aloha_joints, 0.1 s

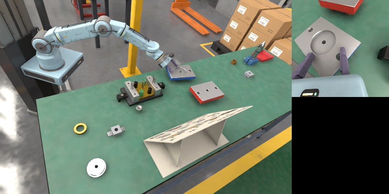R joints -17 63 -5 53 -77 27 -101, 886 138 67, 85 -20 -50, -22 -98 2, 72. Torso joints 428. Camera 855 -786 765, -8 66 -74, 96 26 13
[-0.292, 1.101, -0.080, 0.928, -1.350, 0.470, -1.762, 1.00, 0.428]

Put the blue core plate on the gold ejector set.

[-0.294, 1.125, -0.079, 0.911, -1.347, 0.487, -1.791, 1.00, 0.428]
